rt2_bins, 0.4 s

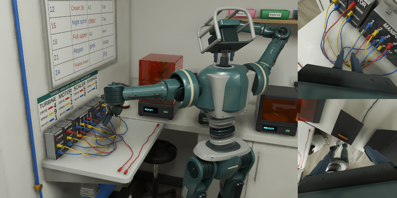R 334 -250 428, 0 0 -100, 0 -100 0, 110. L 343 505 133, 10 51 -86, 98 -18 1, 22. Base. Camera -1064 913 773, 85 -41 -33, -42 -91 2

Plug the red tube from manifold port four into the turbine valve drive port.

0 128 128 128 128 128 128 0 43 127 119 127 128 204 205 128 128 128
